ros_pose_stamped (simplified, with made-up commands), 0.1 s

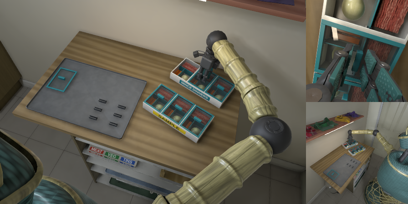R 884 -434 68, 0 1 -100, 87 -49 0, 24. Base. Camera 43 -258 954, 58 5 -82, 16 -99 5
pose: {position: {x: 0.8844, y: -0.4343, z: 0.0685}, orientation: {x: -0.863, y: -0.505, z: -0.002, w: 0.004}}
gripper: {position: 0.0244}
base: {forward: 0.0000, left: 0.0000, turn_left: 0.000}

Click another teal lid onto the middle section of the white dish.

pose: {position: {x: 0.8841, y: -0.4343, z: 0.0778}, orientation: {x: -0.863, y: -0.506, z: -0.001, w: 0.005}}
base: {forward: 0.0000, left: 0.0000, turn_left: 0.001}
